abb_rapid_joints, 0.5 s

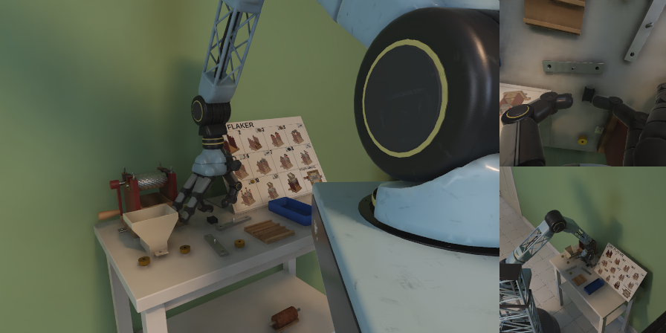R joints 68 44 11 104 -14 34 -94, 394 -568 842, -1 0 -100, 68 73 0, 30, tips 0 -28 158, 30 125 157, 0 26 160, -30 125 157. Torso joints 506. Base. Camera 216 295 1155, 9 -97 -22, -100 -9 -4
MoveAbsJ [68.1,43.6,11.5,103.9,-14.5,34.3,-94.5], vmax, fine, tool0;
g_MoveTo 30.3;
Set_thumb [0.0,-28.0,157.9];
Set_index [30.3,124.8,156.6];
Set_middle [0.0,25.5,160.2];
Set_ring [-30.3,124.6,156.9];
Set_torso [505.9];
Set_base [0.0,0.0,0.0];

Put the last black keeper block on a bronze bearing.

MoveAbsJ [68.4,44.0,12.0,103.6,-14.5,34.2,-95.2], vmax, fine, tool0;
Set_thumb [0.0,-28.1,158.0];
Set_index [30.3,124.5,156.8];
Set_middle [0.0,25.5,160.5];
Set_ring [-30.3,124.2,157.3];
